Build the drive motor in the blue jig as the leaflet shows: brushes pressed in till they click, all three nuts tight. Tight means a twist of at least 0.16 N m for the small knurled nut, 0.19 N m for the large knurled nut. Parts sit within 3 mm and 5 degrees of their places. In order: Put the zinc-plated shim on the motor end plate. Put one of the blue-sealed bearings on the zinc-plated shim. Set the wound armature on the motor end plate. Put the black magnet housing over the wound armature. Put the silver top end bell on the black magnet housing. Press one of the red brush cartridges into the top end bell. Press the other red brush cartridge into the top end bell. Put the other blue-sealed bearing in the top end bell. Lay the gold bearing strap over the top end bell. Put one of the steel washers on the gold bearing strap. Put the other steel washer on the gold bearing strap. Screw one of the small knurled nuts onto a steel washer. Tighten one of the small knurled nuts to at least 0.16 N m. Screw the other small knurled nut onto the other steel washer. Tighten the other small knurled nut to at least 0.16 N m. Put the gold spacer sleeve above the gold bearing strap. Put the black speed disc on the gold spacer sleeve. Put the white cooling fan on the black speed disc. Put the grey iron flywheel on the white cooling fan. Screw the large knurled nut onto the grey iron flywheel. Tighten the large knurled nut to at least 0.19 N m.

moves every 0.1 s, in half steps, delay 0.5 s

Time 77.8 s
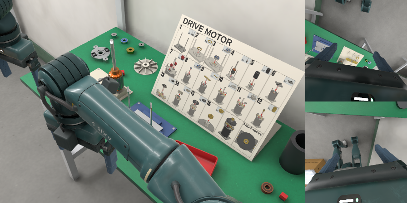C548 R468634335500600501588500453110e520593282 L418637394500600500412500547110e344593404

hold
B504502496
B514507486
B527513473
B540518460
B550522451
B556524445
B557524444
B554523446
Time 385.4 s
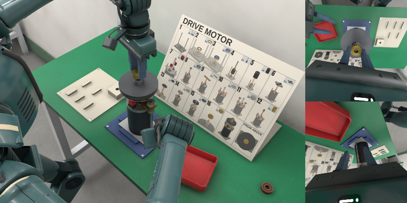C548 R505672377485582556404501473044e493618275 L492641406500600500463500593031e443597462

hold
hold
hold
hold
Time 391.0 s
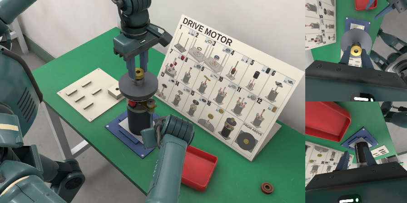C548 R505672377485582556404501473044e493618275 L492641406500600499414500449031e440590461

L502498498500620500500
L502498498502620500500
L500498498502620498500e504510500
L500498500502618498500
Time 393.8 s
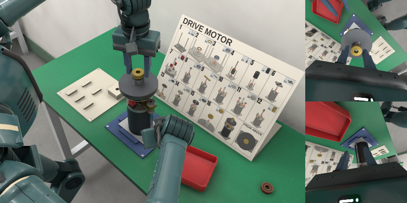C548 R505672377485582556404501473044e493618275 L492640406501600500400501510041e441592462

L500500500500384500500
L500500500498384500500
L500500500498382500500
L498500500498382500500
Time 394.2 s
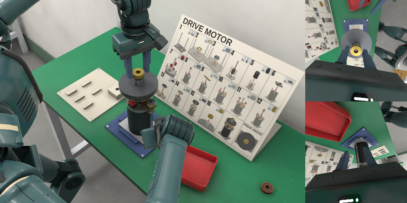C548 R505672377485582556404501473044e493618275 L492640406500600500427500432041e440588461

L500500500500382500500e488468485
L500500500500384500500
L500500500500382500500
L500500500498382500500
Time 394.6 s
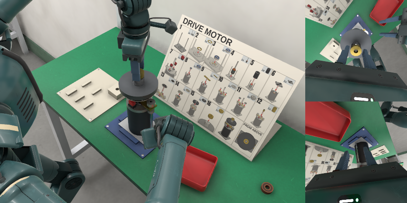C548 R505672377485582556404501473044e493618275 L492640406500600499502499400041e438583459

L500500500498382500500
L500500500498384500500
L500500500498384502500
L500500500498386502460
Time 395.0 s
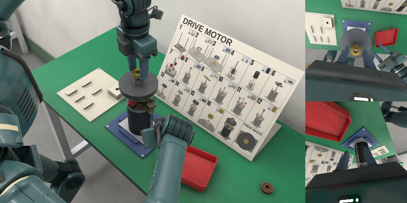C548 R505672377485582556404501473044e493617275 L492641406501600500576499435041e435577456

L500500500500420500500
hold
L500500500500494500500
L500500500500502500500
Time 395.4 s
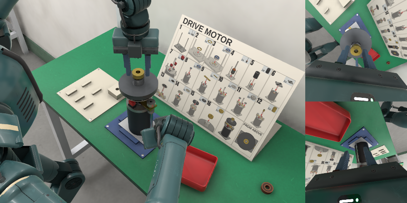C548 R505672377485582556404501473044e493617275 L492641406500600499599500514041e433571452

R504482504504492502500 L500500500500536500500e502504504
R511458509511482505460 L500500500500580500500
R522428516519468510460 L500500500500606500500
R526404521525456513460 L500500500502612500500
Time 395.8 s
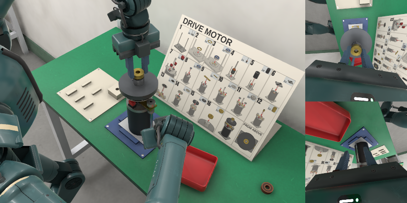C548 R505672377485582556404501473044e493617275 L492640406501600500588500548031e432569450

R523398526528454515500 L500500500502612500500
R513408527524460516500 L500500500500612500500
R505422528520466514500 L502500500500612498500
R499434528515472511500 L502500500500612498500
